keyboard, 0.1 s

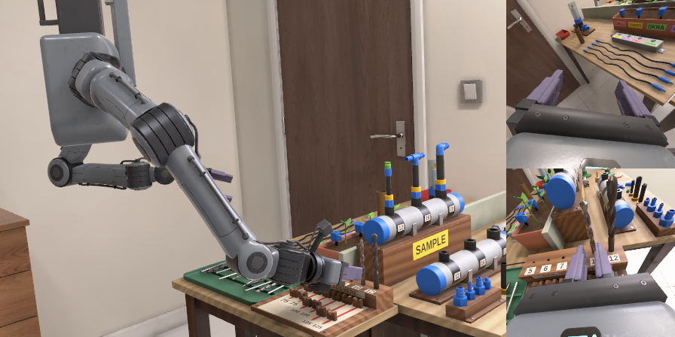R 186 432 1188, 72 34 60, 64 0 -77, 19. L -106 337 1776, 92 35 17, -3 49 -87, 94. Base. Camera 1294, -1 15 99, 100 7 0

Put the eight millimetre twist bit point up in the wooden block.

R> a19 r3 w11 j1 x4
